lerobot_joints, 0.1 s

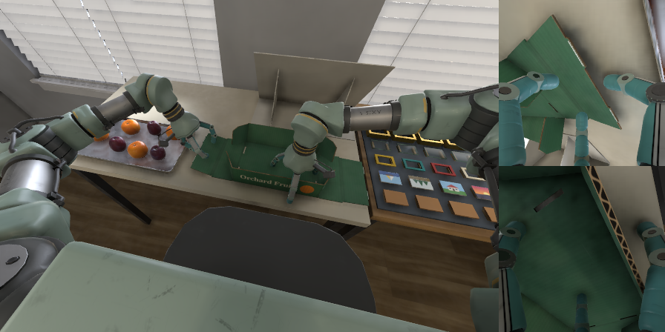R joints 94 21 -110 108 -118 85 124, 441 -57 13, 2 0 -100, -47 88 -1, 142, tips 0 -82 146, 71 41 146, -71 41 146. L joints 63 55 -64 95 -113 95 94, 491 260 27, -1 -43 -90, 2 90 -43, 64, tips 0 39 142, 35 -20 142, -35 -20 142. Torso joints 258. Base. Head 12 54. Camera 91 16 525, 58 12 -81, 20 -98 0
{"right_j1.pos": 94.1, "right_j2.pos": 20.7, "right_j3.pos": -109.6, "right_j4.pos": 107.7, "right_j5.pos": -117.6, "right_j6.pos": 84.9, "right_j7.pos": 124.3, "right_grip.pos": 100, "right_thumb_x.pos": 0.0, "right_thumb_y.pos": -82.4, "right_thumb_z.pos": 146.3, "right_index_x.pos": 70.5, "right_index_y.pos": 40.7, "right_index_z.pos": 146.4, "right_middle_x.pos": -71.1, "right_middle_y.pos": 41.1, "right_middle_z.pos": 146.1, "left_j1.pos": 62.6, "left_j2.pos": 54.9, "left_j3.pos": -64.1, "left_j4.pos": 94.6, "left_j5.pos": -112.5, "left_j6.pos": 95.4, "left_j7.pos": 94.1, "left_grip.pos": 45, "left_thumb_x.pos": 0.0, "left_thumb_y.pos": 39.0, "left_thumb_z.pos": 141.6, "left_index_x.pos": 34.9, "left_index_y.pos": -20.4, "left_index_z.pos": 141.9, "left_middle_x.pos": -35.1, "left_middle_y.pos": -20.3, "left_middle_z.pos": 141.9, "t1.pos": 258.0, "forward.pos": 0.0, "left.pos": 0.0, "turn_left.pos": 0.0, "pan.pos": 11.7, "tilt.pos": 53.8}

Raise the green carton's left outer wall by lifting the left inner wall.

{"right_j1.pos": 91.9, "right_j2.pos": 20.2, "right_j3.pos": -110.4, "right_j4.pos": 105.4, "right_j5.pos": -117.5, "right_j6.pos": 83.6, "right_j7.pos": 122.9, "right_grip.pos": 94, "right_thumb_x.pos": 0.0, "right_thumb_y.pos": -65.4, "right_thumb_z.pos": 152.3, "right_index_x.pos": 55.5, "right_index_y.pos": 34.7, "right_index_z.pos": 152.4, "right_middle_x.pos": -60.4, "right_middle_y.pos": 30.3, "right_middle_z.pos": 150.7, "left_j1.pos": 62.9, "left_j2.pos": 53.2, "left_j3.pos": -63.9, "left_j4.pos": 95.5, "left_j5.pos": -113.0, "left_j6.pos": 95.4, "left_j7.pos": 96.6, "left_grip.pos": 48, "left_thumb_x.pos": 0.0, "left_thumb_y.pos": 41.0, "left_thumb_z.pos": 144.6, "left_index_x.pos": 36.9, "left_index_y.pos": -21.8, "left_index_z.pos": 145.7, "left_middle_x.pos": -37.0, "left_middle_y.pos": -21.6, "left_middle_z.pos": 145.8, "t1.pos": 257.2, "forward.pos": 0.0, "left.pos": -0.1, "turn_left.pos": 0.0, "pan.pos": 11.7, "tilt.pos": 53.7}
